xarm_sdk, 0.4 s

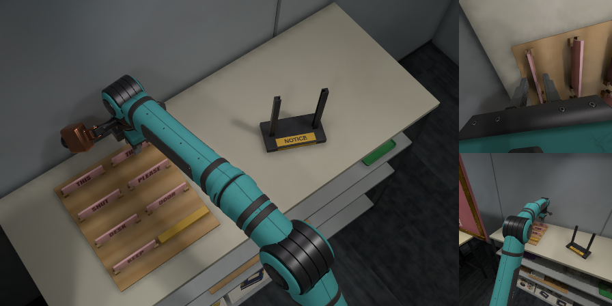R 970 -23 852, 0 4 -100, -99 17 0, 30. Camera 281 356 2244, 31 -35 -89, -71 -70 2
arm.set_servo_cartesian([970.1, -23.1, 851.6, 179.9, 2.1, -99.5])
arm.set_gripper_position(233)

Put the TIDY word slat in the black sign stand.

arm.set_servo_cartesian([970.2, -22.9, 847.3, 179.9, 2.2, -99.3])
